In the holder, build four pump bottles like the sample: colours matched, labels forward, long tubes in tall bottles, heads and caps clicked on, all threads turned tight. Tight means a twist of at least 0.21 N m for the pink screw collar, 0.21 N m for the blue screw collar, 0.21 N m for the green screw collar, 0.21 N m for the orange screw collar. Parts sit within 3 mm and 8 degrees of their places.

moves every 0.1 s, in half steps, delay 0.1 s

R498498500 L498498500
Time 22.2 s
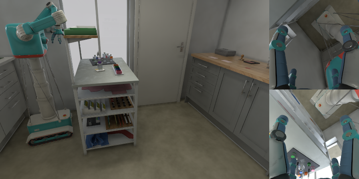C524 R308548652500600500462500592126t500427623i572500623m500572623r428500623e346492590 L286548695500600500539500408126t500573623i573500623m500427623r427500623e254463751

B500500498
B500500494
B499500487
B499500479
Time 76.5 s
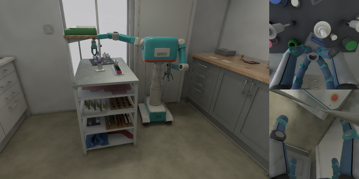C524 R631690776499600500508500600126t500427623i572500623m500572623r428500623e660625710 L373597735500600500591500459016t500513623i516500623m500483623r485500623e439541765

L497490486498500502500
L493484465493500505500
L488486437489498511500
L485494410487498515500
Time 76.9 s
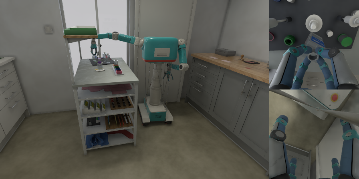C524 R631690776499600500508500600126t500427623i572500623m500572623r428500623e660625710 L372595730497600497591501459016t500513623i516500623m500483623r485500623e439541764

L490496393484496519500
L501494386480494518500
L527488392480492518500
L550484400482490516500
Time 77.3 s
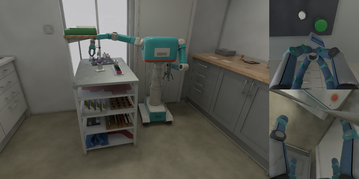C524 R631690776499600500508500600126t500427623i572500623m500572623r428500623e660625710 L371594707485598484592508462016t500513623i516500623m500483623r485500623e437541759

L573482411489488513500e506496519
L588482418493486509500e505498515
L596482425497486506500
L601484429502486504500
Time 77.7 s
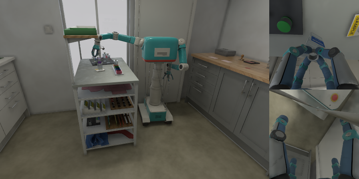C524 R631690776499600500508500600126t500427623i572500623m500572623r428500623e660625710 L387591687478594475594514470016t500513623i516500623m500483623r485500623e439540762

L603484430504486502500
L603486432504486502500
L603488434504486500500
L605488436506486499500
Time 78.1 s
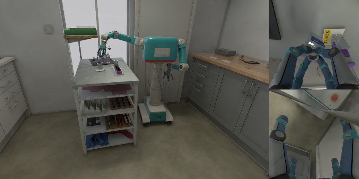C524 R631690776499600500508500600126t500427623i572500623m500572623r428500623e660625710 L410588672478594475596517480016t500513623i516500623m500483623r485500623e438537757

L605490434506486499500
L603494434506488499500
L603496436506488497500
L605498436507488493500
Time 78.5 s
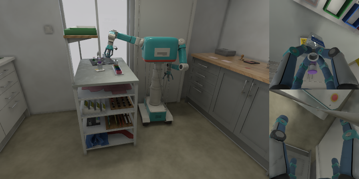C524 R631690776499600500508500600126t500427623i572500623m500572623r428500623e660625710 L432586658481596478598517490016t500513623i516500623m500483623r485500623e437534745

L603500434507490491500
L599504437509492491500
L579508449507496491500
L556506463505498492500
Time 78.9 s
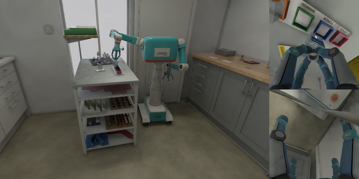C524 R631690776499600500508500600126t500427623i572500623m500572623r428500623e660625710 L454587645488598483599512498016t500513623i516500623m500483623r485500623e438531725

L530504483
L511500495
L500498500
hold
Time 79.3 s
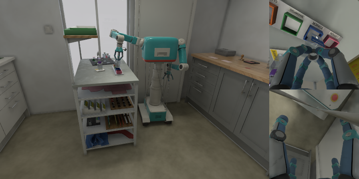C524 R631690776499600500508500600126t500427623i572500623m500572623r428500623e660625710 L460589641491598484600509498016t500513623i516500623m500483623r485500623e440531718

Li481500490m501521489r519500488
L500502500
L502506500
L502512500
L500514502
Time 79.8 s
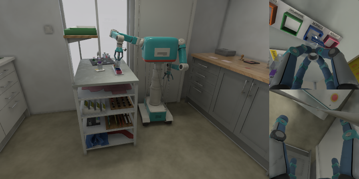C524 R631690776499600500508500600126t500427623i572500623m500572623r428500623e660625710 L460589641491598484600509498016t500513623i516500623m500483623r486500623e440531718

L503508508
L507502511502500498500
L502500500509500493500m501521489r518500489
L493502487517500490500m501521489
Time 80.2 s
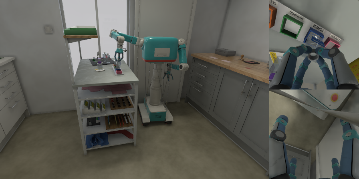C524 R631690776499600500508500600126t500427623i572500623m500572623r428500623e660625710 L461592643491598485600509499016t500513623i516500623m500483623r486500622e440531718

L490506481521500488500m501521489
L490506481521500488500m501521489
L491510487m501521489
L493512491504500498500m502521489
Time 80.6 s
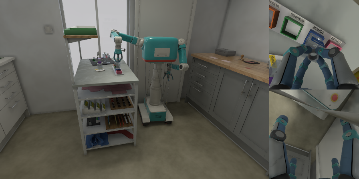C524 R631690776499600500508500600126t500427623i572500623m500572623r428500623e660625710 L459593639500600500600500499016t500513623i516500623m500483623r486500622e443532709

Lm502521489
L500500500m502521489
Lm502521489
Lm502521489
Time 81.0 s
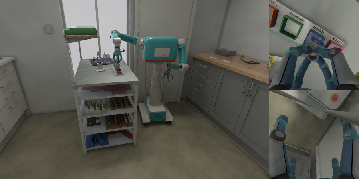C524 R631690776499600500508500600126t500427623i572500623m500572623r428500623e660625710 L458595639501600501600499499016t500513623i516500623m500483623r486500622e443532709

L500500500m502521489
L500510500m502521489
L500520500t500489494i485500492m501516492r514500492
L500514500t500496498i495500498m501506498r505500498
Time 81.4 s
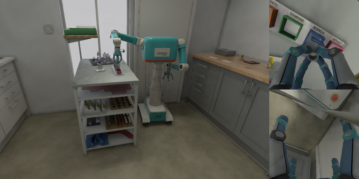C524 R631690776499600500508500600126t500427623i572500623m500572623r428500623e660625710 L458597639501600501600499499016t500513623i516500623m500483623r486500622e443532709

Lt500501500i501500500m500499500r499500500
Lt500502500i502500500m500498500r498500500
Lt500503500i503500500m500497500r497500500
Lt500504500i504500500m500496500r496500500
Lt500513500i510500500m500488500r490500500
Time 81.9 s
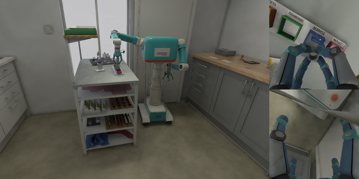C524 R631690776499600500508500600126t500427623i572500623m500572623r428500623e660625710 L459598639501600500600499499021t500516623i519500623m500481623r483500623e443532708

Lt500515499m500487500
Lt500514499i509500500m500488500
Lt500504500i506500500m500493500
Lt500498500i505500500m500502500
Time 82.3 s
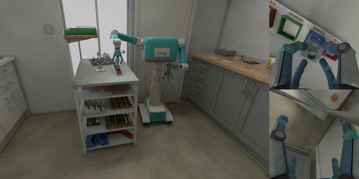C524 R631690776499600500508500600126t500427623i572500623m500572623r428500623e660625710 L458598639501600500600499499049t500531623i527500623m500468623r474500623e443532708

Lt500496500m500505500
Lt500497500i501500500m500506500
Li497500500
L500494500i496500500
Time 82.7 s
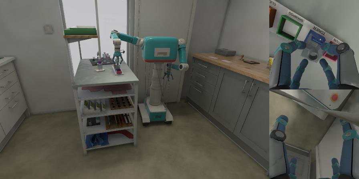C524 R631690776499600500508500600126t500427623i572500623m500572623r428500623e660625710 L458598639501600501600499499042t500527623i531500623m500472623r473500623e443532708

L497476506
L490454517500502500500t500505500i503500500m500495500r495500500
L478440542500508500500t500509500i508500500m500491500r491500500
L463434567498514500500
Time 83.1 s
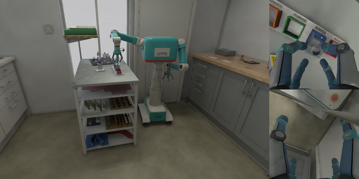C524 R631690776499600500508500600126t500427623i572500623m500572623r428500623e660625710 L457592641500600501600500498045t500529623i529500623m500471623r471500623e442532711

L454444586498518500500
L449458595500520502500
L446474601502520502500
L446486603502520500500e490520604
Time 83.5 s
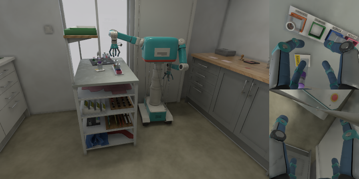C524 R631690776499600500508500600126t500427623i572500623m500572623r428500623e660625710 L447581660500600499599500484058t500536623i535500623m500465623r465500623e438531730

L446494605502522498500
L446498603502524500500
L446502603502524500500
L446502605500522500500
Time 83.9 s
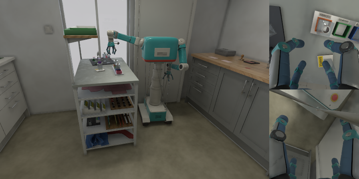C524 R631690776499600500508500600126t500427623i572500623m500572623r428500623e660625710 L435580683500600500595500468058t500536623i536500623m500465623r464500623e437536752

L446502605500522500500
L446504605500522500500
L446506603502522500500
L448506603502524500500
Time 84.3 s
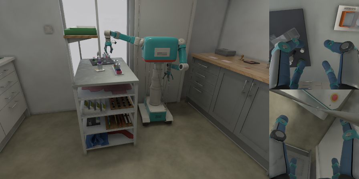C524 R631690776499600500508500600126t500427623i572500623m500572623r428500623e660625710 L423582706500600499588500453058t500536623i536500623m500465623r464500623e443539773

L448506603500524500500e542492562
L448506605500522500500e543490556
L448506603500522500500
L450508598500520500500
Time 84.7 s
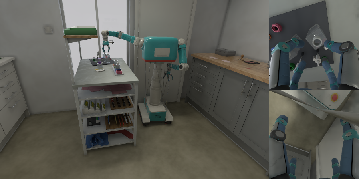C524 R631690776499600500508500600126t500427623i572500623m500572623r428500623e660625710 L412584729500600500578499438058t500536623i536500623m500464623r464500623e452539787

L460506581502516502500
L472504558502512502500
L485500529
L495500508500502500500
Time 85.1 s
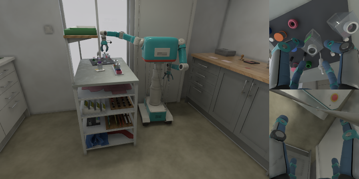C524 R631690776499600500508500600126t500427623i572500623m500572623r428500623e660625710 L404585745500600500571500430058t500536623i536500623m500464623r464500623e457540793

hold
L500498498
L500500498
L500512498
L500528498500498500500
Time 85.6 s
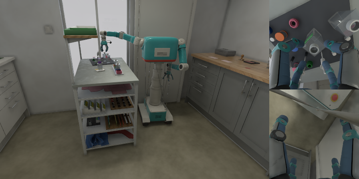C524 R631690776499600500508500600126t500427623i572500623m500572623r428500623e660625710 L404586745500600500571500429058t500536623i536500623m500464623r464500623e457540793

L500540500
L500544500500496500500
L502542498
L500534498500498500500
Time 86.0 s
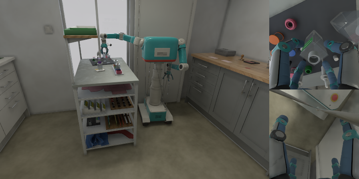C524 R631690776499600500508500600126t500427623i572500623m500572623r428500623e660625710 L404595745500600500572500431058t500536623i536500623m500464623r464500623e457544794

L500518500500498500500
L500504500
hold
Lt500496500i496500500m500504500r504500500
Li495500500m500505500r505500500
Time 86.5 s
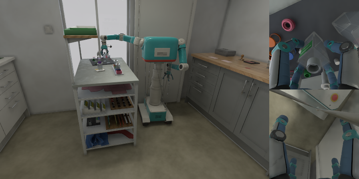C524 R631690776499600500508500600126t500427623i572500623m500572623r428500623e660625710 L404599745500600500573500432058t500536623i536500623m500464623r464500623e457547794

Lt500496500i495500500m500505500
Lt500496500i495500500m500505500r505500500
Lt500496500i495500500m500505500r504500500
Lt500496500i495500500m500505500r504500500
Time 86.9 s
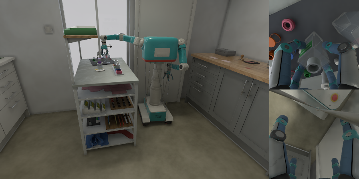C524 R631690776499600500508500600126t500427623i572500623m500572623r428500623e660625710 L404598745500600500573500432048t500531623i530500623m500470623r469500623e457546794

Lt500496500i495500500m500505500r504500500
Lt500496500i499500500m500501500r505500500
Lt500498499i495500498m500505498r504500498
Lt500494498i489500496m500512496r510500496
Lt500489496i482500493m500518493r516500494
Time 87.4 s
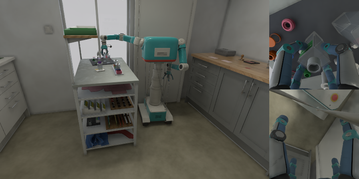C524 R631690776499600500508500600126t500427623i572500623m500572623r428500623e660625710 L404598745500600500573500432041t500527623i527500623m500473623r473500623e457546794

Lt500489496r516500494
hold
L500490500
L500484500
hold
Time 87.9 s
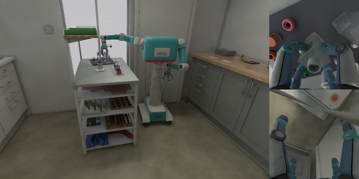C524 R631690776499600500508500600126t500427623i572500623m500572623r428500623e660625710 L403597745500600500573500432039t500527623i526500623m500474623r474500622e457546794

L500494498
hold
hold
L503472494502502500500
L505444486502504500500
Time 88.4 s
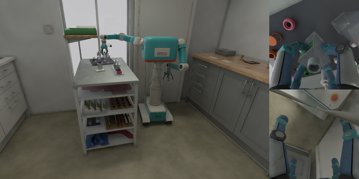C524 R631690776499600500508500600126t500427623i572500623m500572623r428500623e660625710 L404597745500600500573500432039t500527623i526500623m500474623r474500622e457546794

L509416473504506498500
L514400459504510498500
L519396446504512500500e493426465
L526402436502512500500e500408458
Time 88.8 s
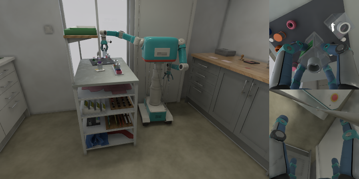C524 R631690776499600500508500600126t500427623i572500623m500572623r428500623e660625710 L405580739500600502570501428039t500527623i526500623m500474623r474500622e455537790

L536418421500512500500e500416454
L545438410496514500500e494446455
L550462402494516501500
L554476399494516501500
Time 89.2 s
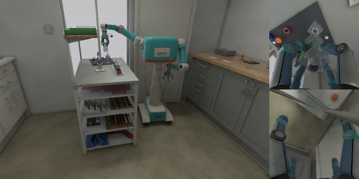C524 R631690776499600500508500600126t500427623i572500623m500572623r428500623e660625710 L413563723500600502562501422039t500526623i526500623m500474623r474500622e455520780

L556488395494516501500
L559496393494516503500
L560502395494518503500
L560506397494520501500
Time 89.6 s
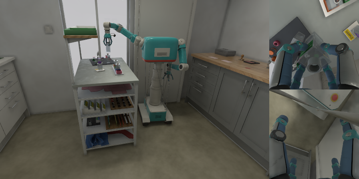C524 R631690776499600500508500600126t500427623i572500623m500572623r428500623e660625710 L425560700499600498553499415039t500526623i526500623m500474623r474500622e450517769

L560518399492520501500
L562532403492518501500
L561548413492518503500
L562562424490518503500
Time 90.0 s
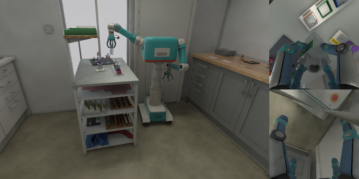C524 R631690776499600500508500600126t500427623i572500623m500572623r428500623e660625710 L438565678497600493540495409039t500526623i526500623m500474623r474500622e445516754

L559576435488516503500
L553582449488514503500
L541570466490510503500
L530552479494508501500
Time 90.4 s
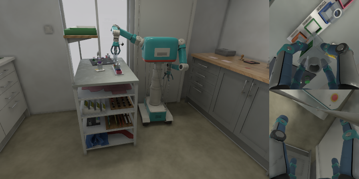C524 R631690776499600500508500600126t500427623i572500623m500572623r428500623e660625710 L451581664493599486529489405039t500526623i526500623m500474623r474500622e442519742

L515528489
hold
L500498502498500500500
L500496502
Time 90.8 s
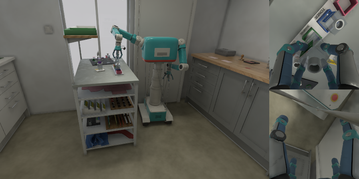C524 R631690776499600500508500600126t500427623i572500623m500572623r428500623e660625710 L455588661492598484526487404039t500526623i526500623m500474623r474500622e441521738

hold
hold
L500502500
L500508500
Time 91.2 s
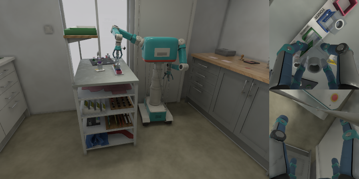C524 R631690776499600500508500600126t500427623i572500623m500572623r428500623e660625710 L455588661492598483526486404039t500526623i526500623m500474623r474500622e441521738

L500514500
L500514502
L503508508
L505502511502500500500
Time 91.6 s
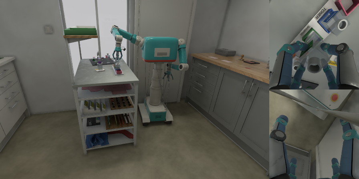C524 R631690776499600500508500600126t500427623i572500623m500572623r428500623e660625710 L455591661492598483526486404039t500526623i526500623m500474623r474500622e441521738

L500500502509500495500
L493502487517500490500
L490506481521500488500
L490508483521500488500
